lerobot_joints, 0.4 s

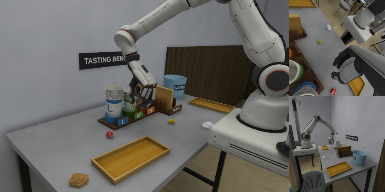R joints -23 29 95 -27 93 151, 536 179 952, 23 11 -97, -89 -38 -26, 24, tips 21 44 177, 33 89 178, 8 89 177, -14 57 94, -30 55 85. Torso joints 559. Base. Camera -41 828 1271, 61 -73 -31, -75 -65 7
{"j1.pos": -22.6, "j2.pos": 29.3, "j3.pos": 94.9, "j4.pos": -27.2, "j5.pos": 92.8, "j6.pos": 151.3, "grip.pos": 18, "thumb_x.pos": 20.8, "thumb_y.pos": 43.7, "thumb_z.pos": 176.7, "index_x.pos": 33.4, "index_y.pos": 89.2, "index_z.pos": 177.8, "middle_x.pos": 8.5, "middle_y.pos": 88.8, "middle_z.pos": 177.4, "ring_x.pos": -13.9, "ring_y.pos": 56.6, "ring_z.pos": 93.9, "little_x.pos": -30.0, "little_y.pos": 55.2, "little_z.pos": 84.8, "t1.pos": 558.5, "forward.pos": 0.0, "left.pos": 0.0, "turn_left.pos": 0.0}

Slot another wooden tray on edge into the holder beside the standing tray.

{"j1.pos": -28.0, "j2.pos": 42.0, "j3.pos": 80.9, "j4.pos": -25.3, "j5.pos": 110.8, "j6.pos": 157.9, "grip.pos": 18, "thumb_x.pos": 20.7, "thumb_y.pos": 43.8, "thumb_z.pos": 176.7, "index_x.pos": 33.4, "index_y.pos": 88.5, "index_z.pos": 177.8, "middle_x.pos": 8.5, "middle_y.pos": 88.4, "middle_z.pos": 177.9, "ring_x.pos": -13.9, "ring_y.pos": 56.6, "ring_z.pos": 94.1, "little_x.pos": -29.6, "little_y.pos": 55.3, "little_z.pos": 84.8, "t1.pos": 558.5, "forward.pos": 0.1, "left.pos": 0.2, "turn_left.pos": 0.0}
